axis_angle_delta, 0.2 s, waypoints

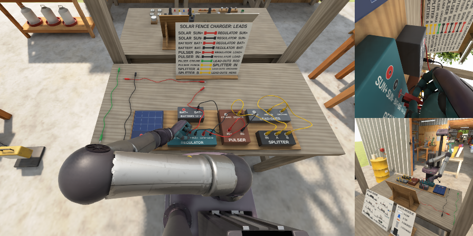R 294 81 928, -15 -81 -57, 98 -19 2, 0, tips 17 36 107, 18 57 108, 6 45 62, -10 43 56, -22 42 51. Base. Head 0 62. Camera 4 154 1642, 47 0 -88, 0 -100 0

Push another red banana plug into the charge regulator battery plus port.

position: 0.2 0.8 -0.4; rotation: 0.82 0.23 0.53 0.5; gripper: 0.0; thumb: 0.5 2.2 -1.3; index: 0.5 -2.2 -1.9; middle: 0.0 0.0 0.0; ring: 0.0 -0.1 0.0; little: 0.1 -0.1 0.1
base: 0.0 0.0 0.0
